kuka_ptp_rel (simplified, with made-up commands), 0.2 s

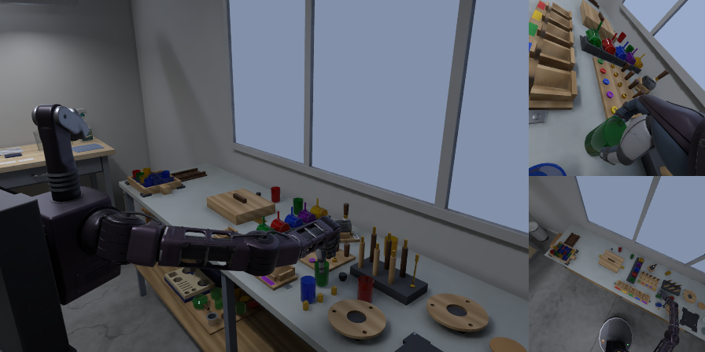R joints 69 51 -68 46 99 -54 -40, 614 -390 71, 0 -1 -100, 90 43 -1, 40, tips 12 12 104, 20 65 105, 5 65 105, -8 33 50, -18 33 45. Torso joints 639. Base. Camera -377 -853 732, 78 54 -31, 56 -83 -2

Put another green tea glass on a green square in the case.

PTP_REL {A1 2.91, A2 1.91, A3 -0.21, A4 4.46, A5 -2.13, A6 -2.62, A7 4.52}
GRIP(25.4)
SET_ring({ring_x 0.1, ring_y 0.9, ring_z -1.6})
SET_little({little_x -0.3, little_y 1.0, little_z -0.6})
